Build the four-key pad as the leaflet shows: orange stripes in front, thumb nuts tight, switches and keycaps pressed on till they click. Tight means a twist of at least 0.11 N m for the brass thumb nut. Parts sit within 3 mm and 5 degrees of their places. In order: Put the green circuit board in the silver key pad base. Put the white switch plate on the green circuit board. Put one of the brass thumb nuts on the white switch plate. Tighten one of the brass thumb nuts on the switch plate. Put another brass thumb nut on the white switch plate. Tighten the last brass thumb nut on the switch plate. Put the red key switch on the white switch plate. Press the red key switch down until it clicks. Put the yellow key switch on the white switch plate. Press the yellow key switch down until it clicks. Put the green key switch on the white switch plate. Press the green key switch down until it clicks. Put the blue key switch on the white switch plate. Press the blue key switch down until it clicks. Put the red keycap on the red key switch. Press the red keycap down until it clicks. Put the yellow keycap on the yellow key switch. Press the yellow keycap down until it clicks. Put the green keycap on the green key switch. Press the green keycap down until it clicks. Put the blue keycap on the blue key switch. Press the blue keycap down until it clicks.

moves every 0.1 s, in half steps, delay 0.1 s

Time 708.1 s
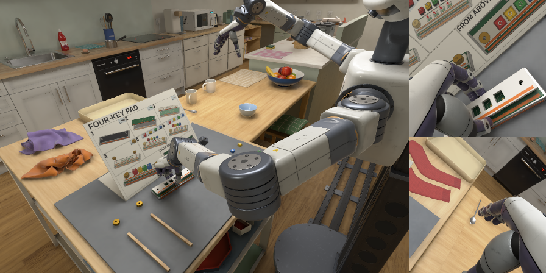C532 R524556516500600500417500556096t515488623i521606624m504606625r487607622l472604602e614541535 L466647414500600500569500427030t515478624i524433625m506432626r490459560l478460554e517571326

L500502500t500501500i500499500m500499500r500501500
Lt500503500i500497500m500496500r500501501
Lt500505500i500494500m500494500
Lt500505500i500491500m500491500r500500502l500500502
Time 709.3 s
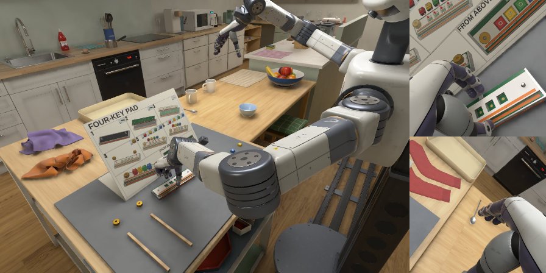C532 R524556516500600500417500556096t515488623i521606624m504606625r487607622l472604602e614541535 L466646414500600500569500427042t515482625i523424626m506424625r490460566l478460558e517570326

L500498500
hold
hold
L498478500500498500500
L496458496500494500500t500495500i500505500m500505500
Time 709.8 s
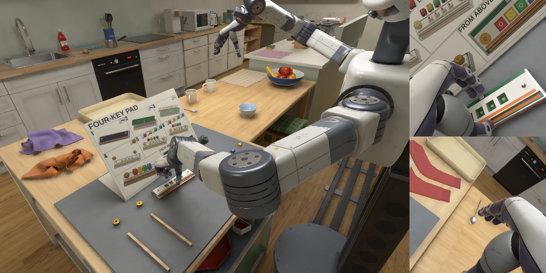C532 R524556516500600500417500556096t515488623i521606624m504606625r487607622l472604602e614541535 L466646414500600500569500427042t515482625i523425626m506424625r490460566l479461559e517570326

L489454489500482500500t500489498i500506499m500505499r500500499l500500499
L484468482500472500500t500496500i500504500m500504500r499500500l500500501
L476484479500464500500t501485497i500508499m500507498r500500499l500500499
L474494477500460500500t500502500i500499500m500500501r500500501l500500501
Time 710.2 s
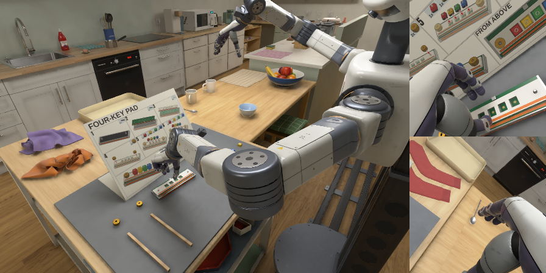C532 R524556516500600500417500556096t515488623i521606624m504606625r487607622l472604602e614541535 L464638412500600500577500436030t515474624i523430625m506429625r490460566l479461559e518569324

L476502477500458500500t500503500i500499500
L476500477500460500500m500497501
L477500475500460500500
L475500475498460500500e493498511
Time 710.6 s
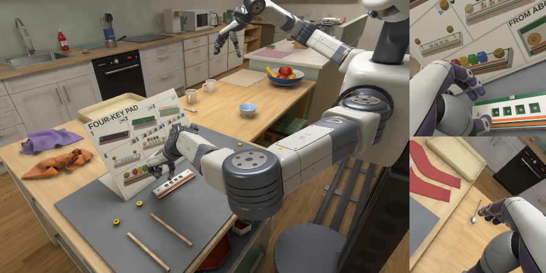C532 R524556516500600500417500556096t515488623i521606624m504606625r487607622l472604602e614541535 L459637407500600501592500460031t515475624i523430625m506429626r490460567l479461560e518569325

L475502475498458500500e490496515
L474500477500460500500e490494515
L474500477500460500500e490498517
L477500475500458500500e490500517
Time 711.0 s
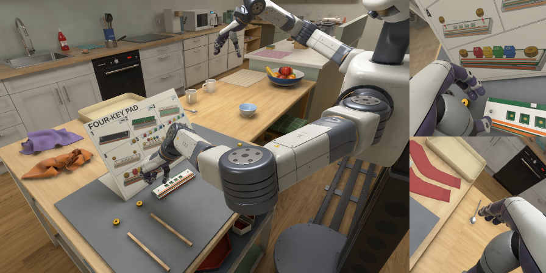C532 R524557516500600500417500557096t515488623i521606624m504606625r487607622l472604602e614541535 L453637402500600500599500488032t515476624i523430625m506429625r490460567l479461560e516569327

L477500475498458500500e490504519
L475500475498460500500
L474500477498460500500
L476500477500458500500
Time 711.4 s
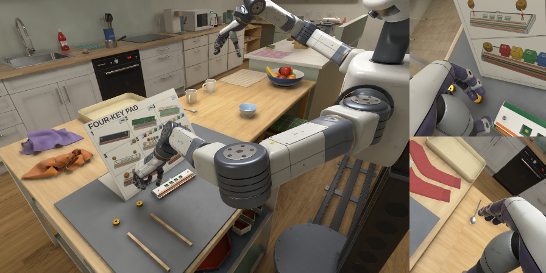C532 R524556516500600500417500556096t515488623i521606624m504606625r487607622l472604602e614541535 L448637397501600500599499517032t515476624i523430625m506429625r490460567l479461560e514569331

L476500477500460500500
L477502475500460500500
L476510477498462500500
L480520480498466502500
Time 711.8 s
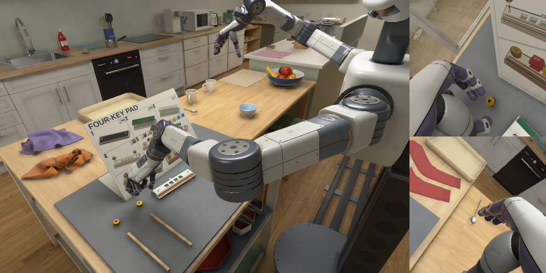C532 R524556516500600500417500556096t515488623i521606624m504606625r487607622l472604602e614541535 L443637392501600501589499545032t515476624i523430625m506429625r490460567l479461560e512570336

L487532488500478502500
L495538493500490500500e494508515
L498528498
hold
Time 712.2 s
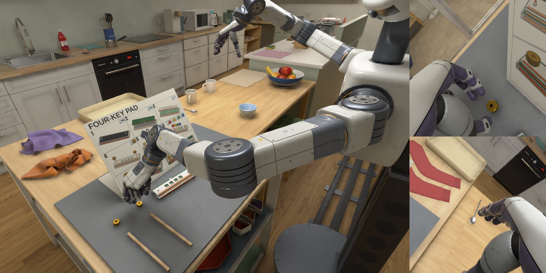C532 R524556516500600500417500556096t515488623i521606624m504606625r487607622l472604602e614541535 L441643390500600500581500559032t515476624i523430625m506429625r490460567l479461560e510573340

hold
hold
L496512502
L492524503
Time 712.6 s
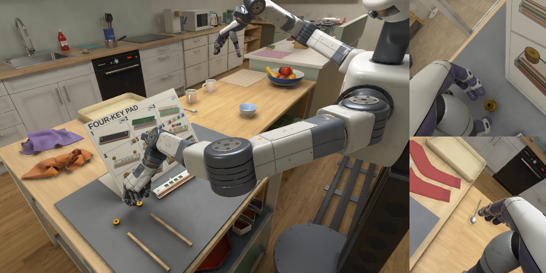C532 R524556516500600500417500556096t515488623i521606624m504606625r487607622l472604602e614541535 L440645390500600500581500559032t515476624i523430625m506429625r490460567l479461560e510573341

L494530503
L498528502
L500518500
hold
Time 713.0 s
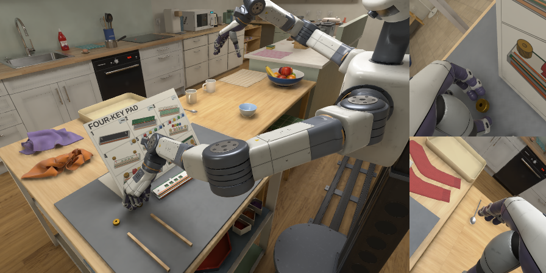C532 R524556516500600500417500556096t515488623i521606624m504606625r487607622l472604602e614541535 L439650390500600500581500559032t515476624i523430625m506429625r490460567l479461560e509575343

hold
Lt500496500i500505500m500505500
hold
Lm500505500
Lt500497500i500505500m500505500
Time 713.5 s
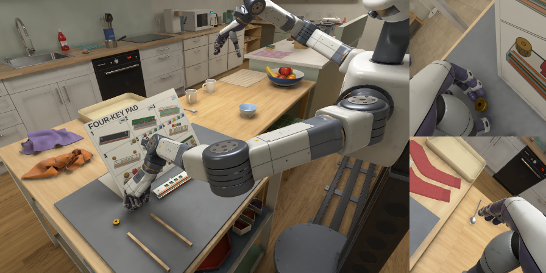C532 R524556516500600500417500556096t515488623i521606624m504606625r487607622l472604602e614541535 L439651390500600500581500559026t515474624i523433625m506433625r490460567l479461560e509575343

Lt500497500m500505500
hold
Lt500497501
Lt500498499i500502499m500502499r500500499
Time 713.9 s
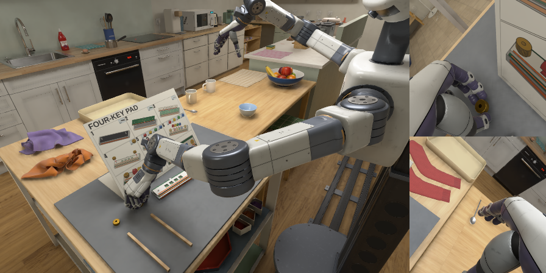C532 R524556516500600500417500556096t515488623i521606624m504606625r487607622l472604602e614541535 L439651390500600500581500559017t516471624i523438625m506438626r490460567l479461560e509575343

Lt501485495i499508497m499508496r500500497l500500498
Lt502474489i498514495m499514493l501500497
Lt502474490r500500497
Lt503474489i498514495m500513494r500500497l501499497
